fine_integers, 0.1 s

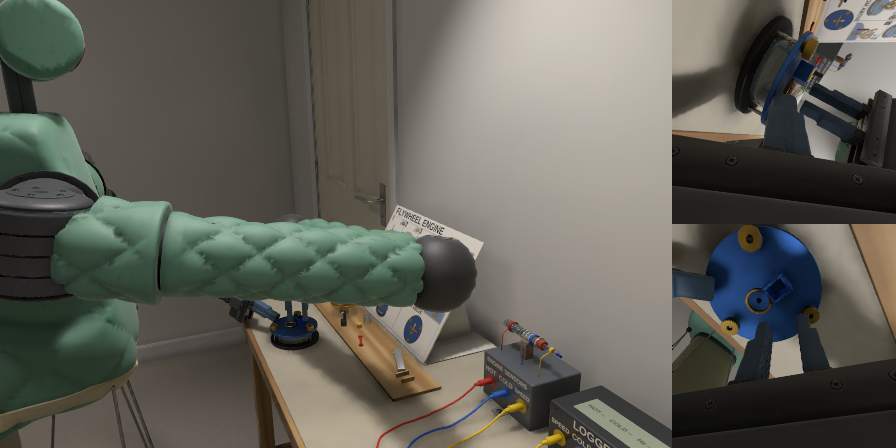R 533 146 76, 0 -1 -100, 90 -43 0, 26. L 494 222 51, 53 -78 -32, 32 -16 93, 0. Base. Camera 178 -965 615, 37 89 -26, 92 -40 -5
53283,14578,7622,26567,16696,-68,2552,49414,22168,5065,17624,7145,2890,0,0,0,0

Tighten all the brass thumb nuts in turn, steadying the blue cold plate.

51594,15565,7638,21385,22956,-1,2552,49351,22186,4755,17695,7188,2846,0,7,-6,1
